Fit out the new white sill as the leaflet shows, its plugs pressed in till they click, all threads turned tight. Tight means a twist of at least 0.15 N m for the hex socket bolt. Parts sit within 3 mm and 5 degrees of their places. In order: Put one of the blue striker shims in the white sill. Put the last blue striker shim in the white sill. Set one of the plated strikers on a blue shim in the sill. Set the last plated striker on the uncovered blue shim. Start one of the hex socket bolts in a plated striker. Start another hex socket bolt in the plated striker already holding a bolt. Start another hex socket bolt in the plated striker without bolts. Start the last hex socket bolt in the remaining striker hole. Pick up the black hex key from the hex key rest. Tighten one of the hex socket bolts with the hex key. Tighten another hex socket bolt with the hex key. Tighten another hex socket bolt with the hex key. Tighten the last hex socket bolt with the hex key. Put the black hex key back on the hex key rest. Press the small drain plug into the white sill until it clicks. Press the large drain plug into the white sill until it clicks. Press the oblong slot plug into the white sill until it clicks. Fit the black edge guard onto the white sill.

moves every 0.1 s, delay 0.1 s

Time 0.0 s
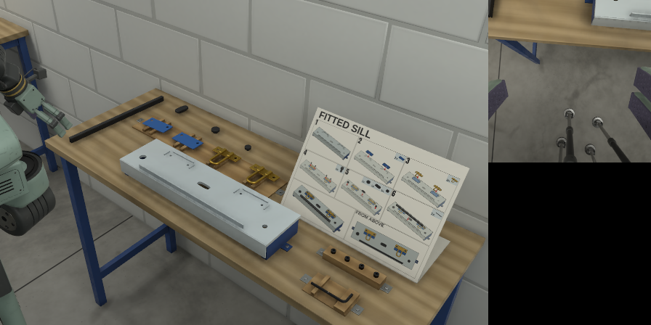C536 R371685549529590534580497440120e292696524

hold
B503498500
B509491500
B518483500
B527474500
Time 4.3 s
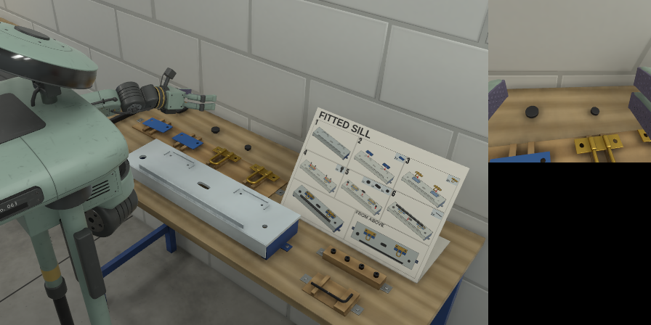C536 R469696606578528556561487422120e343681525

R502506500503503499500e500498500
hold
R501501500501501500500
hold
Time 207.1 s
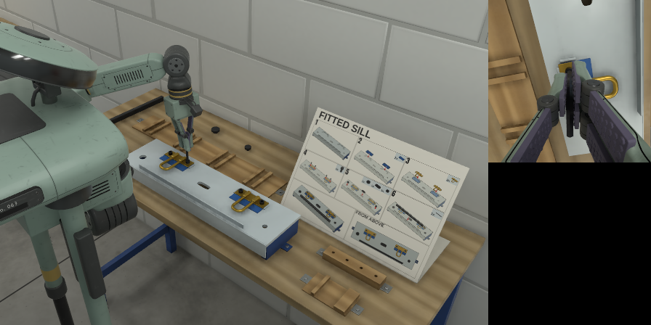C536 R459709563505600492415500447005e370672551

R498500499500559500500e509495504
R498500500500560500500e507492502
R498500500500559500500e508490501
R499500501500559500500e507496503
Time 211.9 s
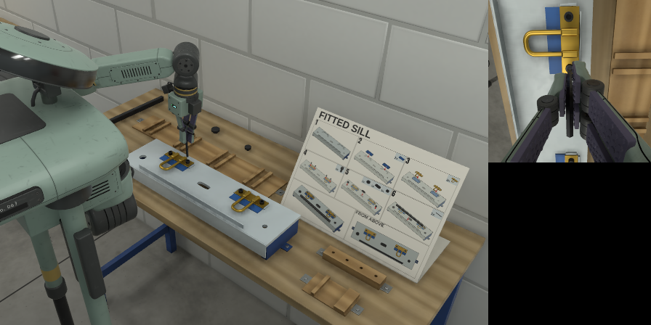C536 R458706564492600506567500574005e375662550

R499511500
hold
hold
R500500500
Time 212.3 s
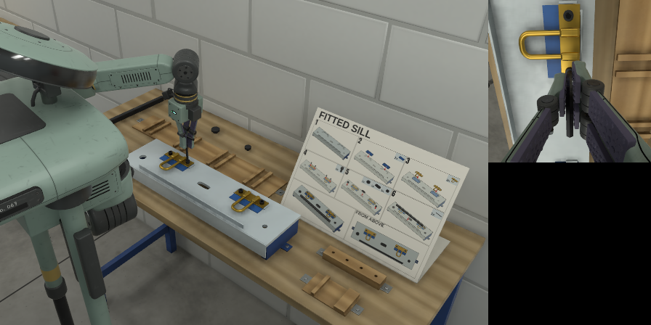C536 R458709564493600507567500574005e374664550

hold
R500500500500502500500
R501500500500515500500
R501500500500531500500
R502500500500545500500e495509501
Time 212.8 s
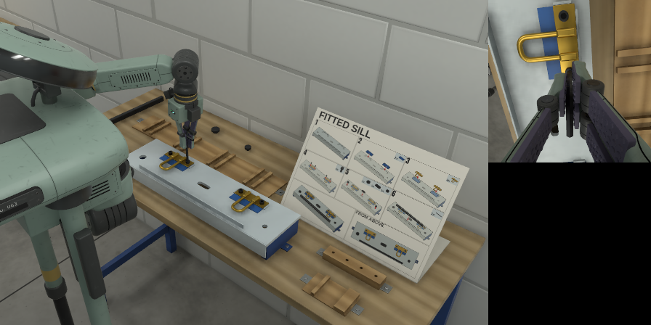C536 R458709564493599507573500568005e374665551

R502500500500553500500
R502500500500557500500e491508497
R502500500500558500500e492508497
R502500500500560500500e490507496
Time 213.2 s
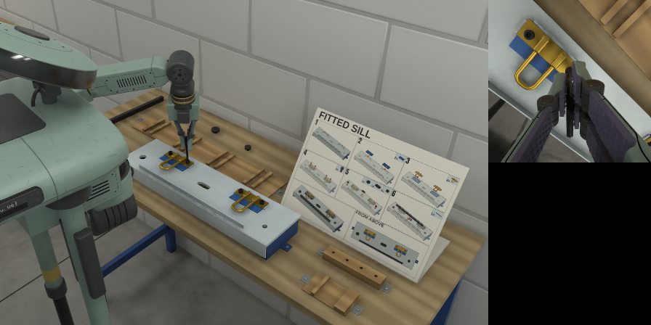C536 R459709564499599510600500504005e372670551

R502500499500558500500e492506497
R501500499500559499500e493509498
R501500498500560499500e494507498
R501500498500560500500e498508501
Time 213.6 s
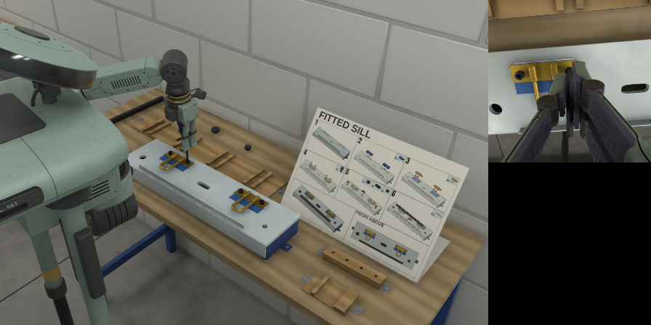C536 R460709564507599508570500428005e368673550

R501500498500559500500e500504501
R500500498500558500500e500500500
R500500498500558499500e503501502
R500500498500559500500e505500504
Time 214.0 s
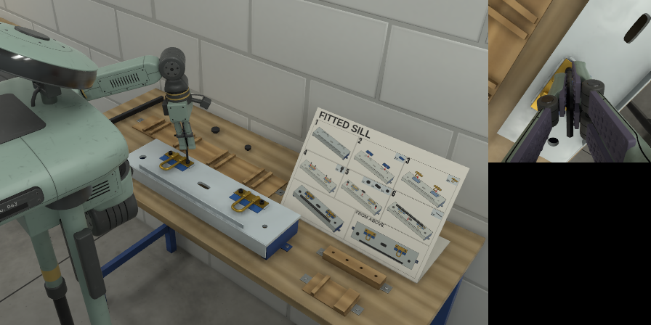C536 R460709563510599499482500402005e368674550

R499500499499559500500e506495503
R499500499500560500500e507494503
R499500499500559499500e507492502
R498500499500560500500e508491502
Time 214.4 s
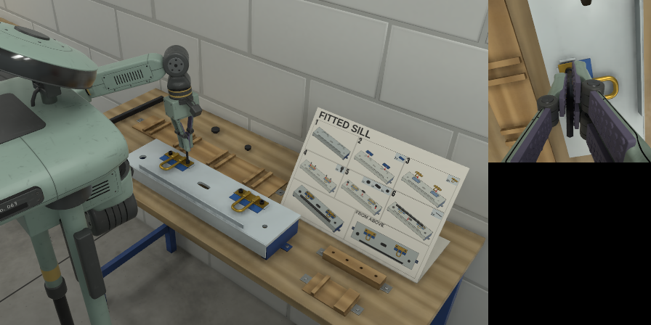C536 R459709563505599491415500448005e370673551

R498500499500559500500e508488501
R498500500500559500500e509495504
R498500500500560500500e509495504
R498500501500560500500e507492501
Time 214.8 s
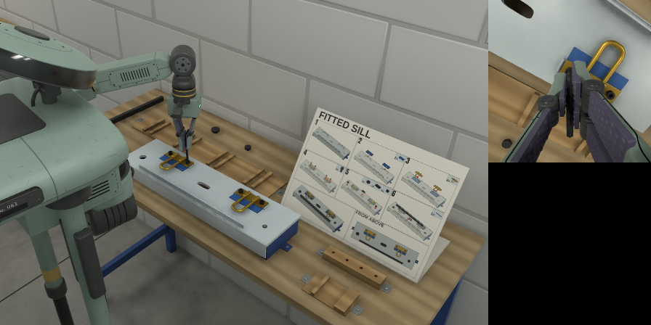C536 R459709563497599490404500529005e373670552

R499500501500558500500e506495502
R499500501500551500500
R499500501500543500500
R500500501500531500500
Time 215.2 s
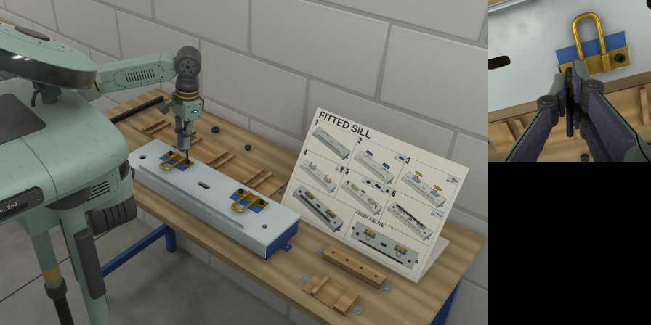C536 R458709563491599495452500588005e376669554

R500500500499518500500
R500496500499508500500
R500492500500501500500e500493498
R500492499500485500500e498487494
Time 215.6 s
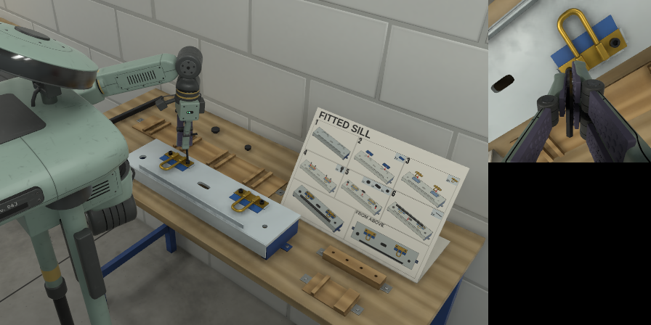C536 R458709563490599497474500597005e378673556

R500496499500469500500e496483491
R501498499500455500500
R501497499500446500500
R501497499500442500500e491483486
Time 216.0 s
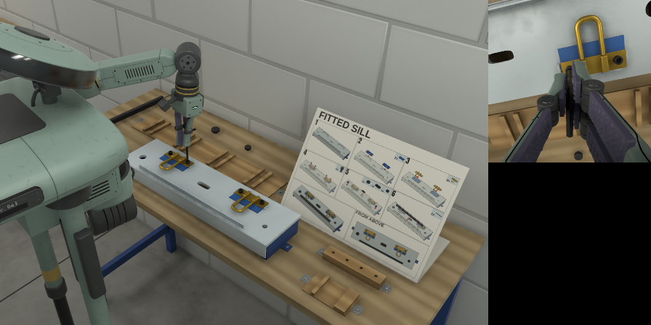C536 R458707563492599493431500573005e377667553

R501497499500442500500e491492490
R502497499500442500500e491498493
R502497500500441500500e491503495
R502497500500441500500e490502494
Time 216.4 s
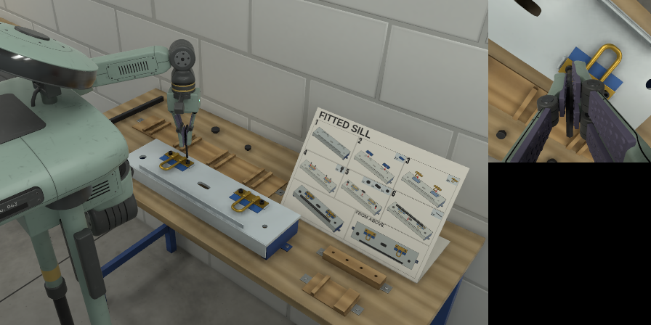C536 R459705562500599489400500498005e373662549

R501497501500442500500e490499492
R501497501500442500500e491500493
R501497501500441500500e492502495
R502497502500441500500e494498494
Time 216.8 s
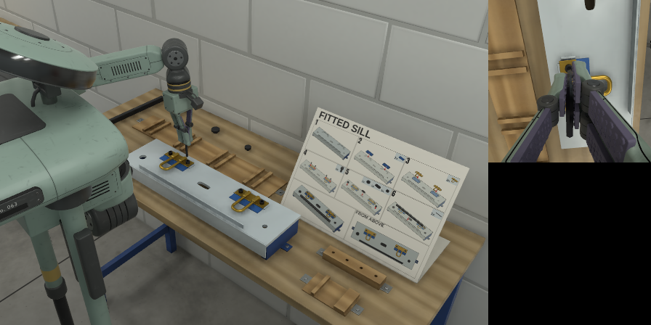C536 R459704563508599493434500425005e369662546

R501497502500440500500e495498495
R500497502500440500500e497500497
R500497502500442500500e499503501
R500497502500442500500e502502503
